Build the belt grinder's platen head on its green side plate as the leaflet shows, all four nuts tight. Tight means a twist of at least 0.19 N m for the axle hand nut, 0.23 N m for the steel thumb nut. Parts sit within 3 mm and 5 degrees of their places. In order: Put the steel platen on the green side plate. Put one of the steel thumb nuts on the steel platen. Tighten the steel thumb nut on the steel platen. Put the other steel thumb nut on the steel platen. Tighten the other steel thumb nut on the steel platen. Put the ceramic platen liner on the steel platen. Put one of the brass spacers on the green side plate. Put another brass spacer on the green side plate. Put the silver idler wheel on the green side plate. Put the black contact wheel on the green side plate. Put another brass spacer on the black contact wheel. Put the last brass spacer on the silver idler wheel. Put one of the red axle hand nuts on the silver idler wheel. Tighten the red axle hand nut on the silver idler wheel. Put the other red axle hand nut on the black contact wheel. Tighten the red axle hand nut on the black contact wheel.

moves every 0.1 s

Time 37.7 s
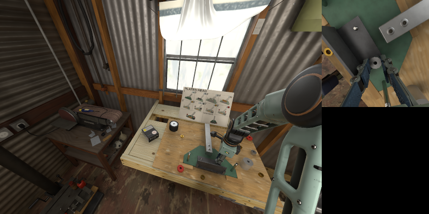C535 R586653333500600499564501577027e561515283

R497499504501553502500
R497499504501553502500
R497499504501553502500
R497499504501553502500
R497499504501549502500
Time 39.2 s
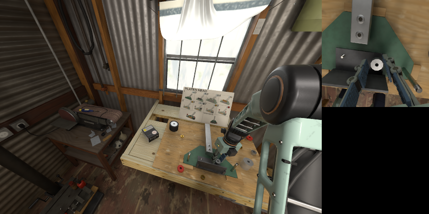C535 R586653334499600500598501519037e556515285

R500499499500445499500
R500500499500446499500
R500500500500446499500
R500500500500445499500
R500500500501447499500
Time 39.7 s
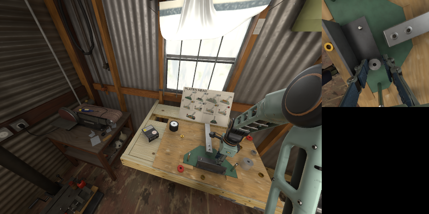C535 R586653334499600500534501594037e563514282

R500500499501446499500
R501500499500445498500
R501500500500445498500e517502493
R500501500500447499500
R500500499500446499500
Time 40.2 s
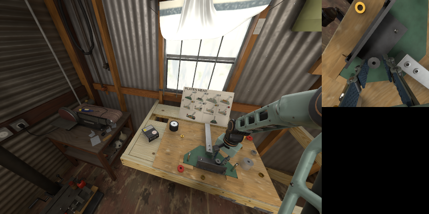C535 R586653334499600500436499576037e572515278

R500500499500446499500
R500500500500446499500
R501500500500446499500
R500500500500445499500
R500501500500445499500
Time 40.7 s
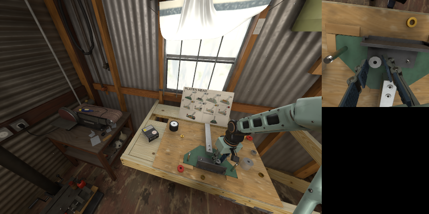C535 R586653334499600500401499484037e580516275

R500501500500446499500e520506494
R500500499500445499500
R501500499500447499500
R500501499500446499500
R500501500500446499500
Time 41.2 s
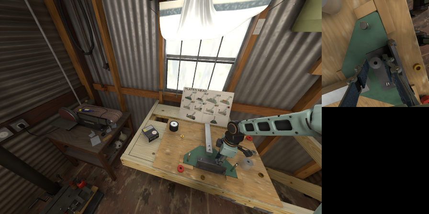C535 R586653333499600500464500407037e590520271

R500500500500446499500
R500500500500446499500e521513492
R500501500500446499500
R500501499500446499500
R500500499500446499500
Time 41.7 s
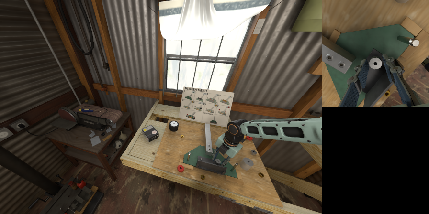C535 R586653334499600500561501421037e601526267

R500500499500449499480
R500500500500468500500
R500501500500490500500
R500500500500508500500
R500500500500521500500
